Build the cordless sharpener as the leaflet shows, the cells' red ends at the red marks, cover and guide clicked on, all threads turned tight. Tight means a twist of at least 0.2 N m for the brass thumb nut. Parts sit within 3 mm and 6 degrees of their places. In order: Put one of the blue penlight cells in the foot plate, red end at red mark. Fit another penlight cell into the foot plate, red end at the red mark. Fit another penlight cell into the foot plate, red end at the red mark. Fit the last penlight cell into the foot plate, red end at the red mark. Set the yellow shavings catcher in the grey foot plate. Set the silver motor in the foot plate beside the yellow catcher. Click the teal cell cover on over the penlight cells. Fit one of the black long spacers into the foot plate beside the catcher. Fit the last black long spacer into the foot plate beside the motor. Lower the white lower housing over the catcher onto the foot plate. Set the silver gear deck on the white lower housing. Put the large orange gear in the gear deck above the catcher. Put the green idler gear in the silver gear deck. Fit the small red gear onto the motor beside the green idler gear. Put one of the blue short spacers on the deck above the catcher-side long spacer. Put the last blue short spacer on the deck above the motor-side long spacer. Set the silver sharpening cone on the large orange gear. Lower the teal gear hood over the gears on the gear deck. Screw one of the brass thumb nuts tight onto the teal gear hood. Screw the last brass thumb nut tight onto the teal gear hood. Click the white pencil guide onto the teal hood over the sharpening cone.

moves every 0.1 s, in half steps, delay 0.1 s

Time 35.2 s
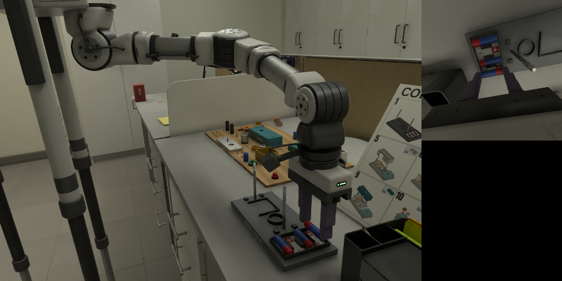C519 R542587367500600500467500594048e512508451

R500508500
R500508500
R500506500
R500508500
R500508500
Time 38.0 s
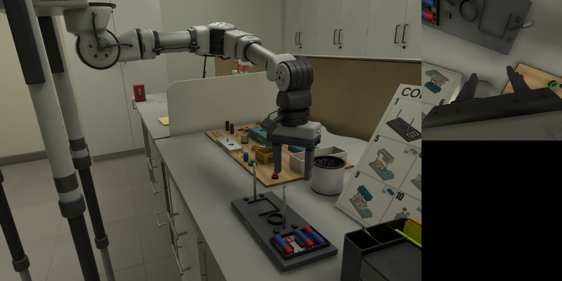C519 R543581419500600499416500554064e505500498

R503500632501450502500
R502500630502450499500
R502500630502452499500
R503500632501452502500
R503500632501452502500
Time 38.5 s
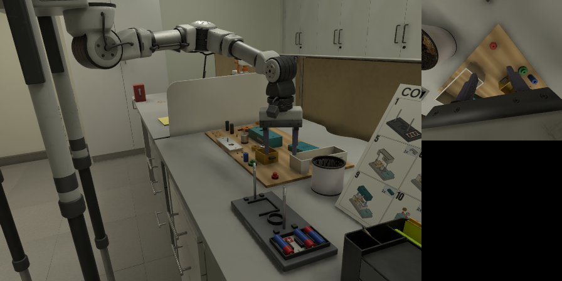C519 R544581454500600500401500511064e489497521

R503500632500452500500
R503500632500452500500
R503500632500450500500
R503500632500450500500
R503500632500452500500
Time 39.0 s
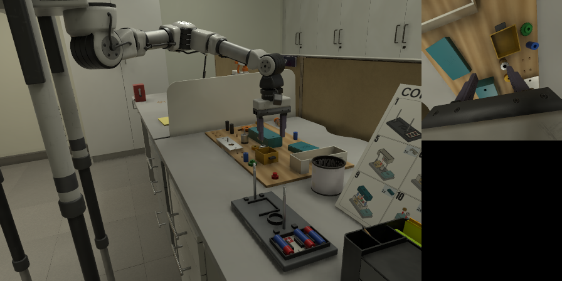C519 R544581489500600499406499466064e471496536

R503500632500452500500
R502500630503452501500
R502502630503452501500
R504500631500452500500
R504500629500452500500
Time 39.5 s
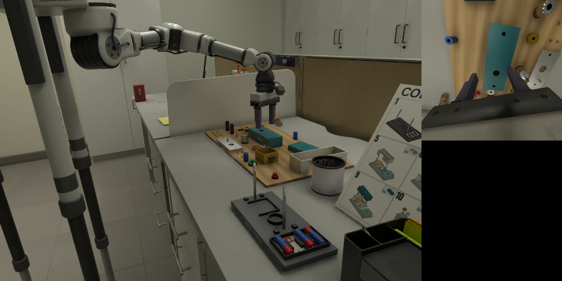C519 R545581524499600499430499428064e460496542

R502500626500454500500
R501508608502460499500
R502520580502470499500
R501528548502482499500
R501528522500492500500
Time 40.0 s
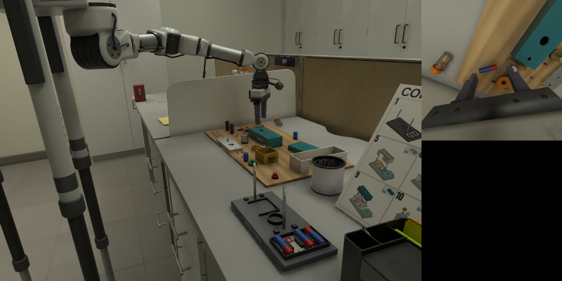C519 R545585548500600499456499410064e459501543

R501520506
hold
hold
hold
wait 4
R500508500
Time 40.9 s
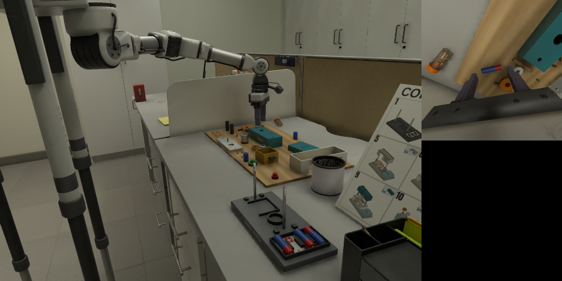C519 R546587549500600499457499410064e459502543

R503518501
R503522501
R500520500
R499512498
hold
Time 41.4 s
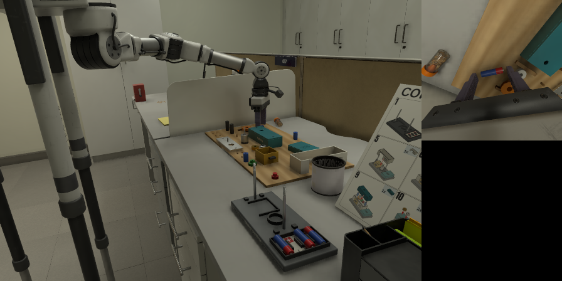C519 R546592549500600499457499410064e460505542

hold
R500500500502498499481
hold
R500500500500500500500
hold
hold
